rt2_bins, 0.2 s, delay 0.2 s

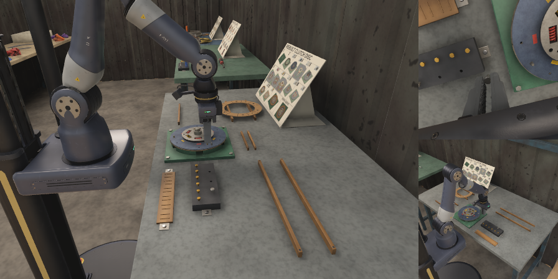R 431 -35 104, 0 0 -100, 0 100 0, 10. Base. Camera 386 -814 498, 6 89 -46, 100 -8 -3

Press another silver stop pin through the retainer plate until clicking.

0 128 161 123 128 128 128 254 128 128 128
